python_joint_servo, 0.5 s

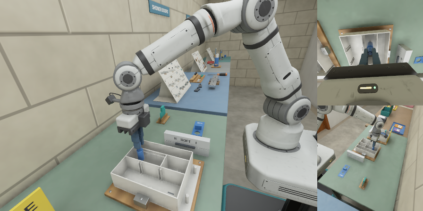R joints -38 30 86 0 64 37, 518 361 118, 0 0 -100, 1 -100 0, 12. Torso joints 424. Camera 276 670 424, 41 -81 -42, -90 -42 -8
arm.servo_j([-0.665, 0.526, 1.499, 0.005, 1.114, 0.653])
arm.gripper.move(0.012)
torso.move(0.424)

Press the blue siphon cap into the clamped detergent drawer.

arm.servo_j([-0.666, 0.552, 1.537, 0.005, 1.051, 0.654])
arm.gripper.move(0.007)
